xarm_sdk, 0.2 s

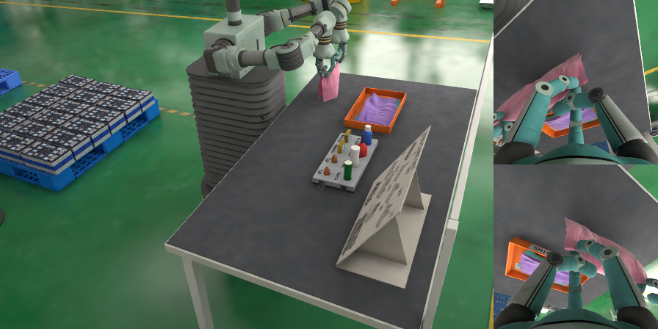R 444 25 150, 1 0 -100, 0 100 0, 12, tips 0 24 112, 9 5 147, -7 2 146. L 447 217 149, -1 0 -100, 0 100 0, 12, tips 0 -26 108, 6 -1 144, -10 -5 148. Base. Camera 1060 -1712 990, -43 69 -58, 88 47 -9
right.set_servo_cartesian([444.4, 25.0, 149.7, -179.9, 0.4, 179.7])
right.set_gripper_position(69)
right.move_thumb(0.0, 23.6, 112.0)
right.move_index(8.9, 4.6, 147.1)
right.move_middle(-7.5, 1.7, 146.1)
left.set_servo_cartesian([447.3, 216.8, 148.6, -180.0, -0.3, 179.7])
left.set_gripper_position(73)
left.move_thumb(0.0, -25.5, 107.9)
left.move_index(5.7, -0.6, 144.2)
left.move_middle(-9.5, -5.4, 147.6)
base.move(0.0, 0.0, 0.0)

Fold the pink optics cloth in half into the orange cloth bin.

right.set_servo_cartesian([444.7, 25.5, 156.4, -179.9, 0.5, 179.8])
right.set_gripper_position(46)
right.move_thumb(0.0, 23.5, 111.5)
right.move_index(5.5, 3.5, 145.5)
right.move_middle(-5.8, 3.4, 145.3)
left.set_servo_cartesian([448.1, 216.5, 156.2, -180.2, 0.0, 180.3])
left.set_gripper_position(49)
left.move_thumb(0.0, -25.5, 109.3)
left.move_index(4.5, -2.4, 143.9)
left.move_middle(-5.8, -3.2, 145.5)
